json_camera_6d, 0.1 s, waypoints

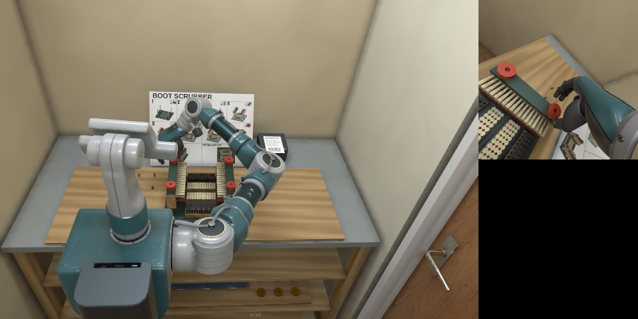R -247 -3 1279, -7 76 64, -97 10 -23, 41, tips 5 18 124, 24 74 125, 6 74 126, -10 40 66, -22 39 60. Base. Camera 996, 7 -76 -64
{"arm": {"position": [-0.247, -0.003, 1.279], "rotation": [0.238, 0.640, -0.731, -0.969, 0.100, -0.228], "gripper": 0.041, "thumb": [0.005, 0.018, 0.124], "index": [0.024, 0.074, 0.125], "middle": [0.006, 0.074, 0.126], "ring": [-0.010, 0.040, 0.066], "little": [-0.022, 0.039, 0.060]}, "base": [0.000, 0.000, 0.000]}

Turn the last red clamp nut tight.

{"arm": {"position": [-0.260, 0.008, 1.265], "rotation": [0.237, 0.637, -0.734, -0.968, 0.095, -0.231], "gripper": 0.043, "thumb": [0.015, 0.016, 0.125], "index": [0.024, 0.075, 0.125], "middle": [0.006, 0.074, 0.126], "ring": [-0.010, 0.040, 0.066], "little": [-0.021, 0.039, 0.059]}, "base": [0.000, 0.000, -0.001]}
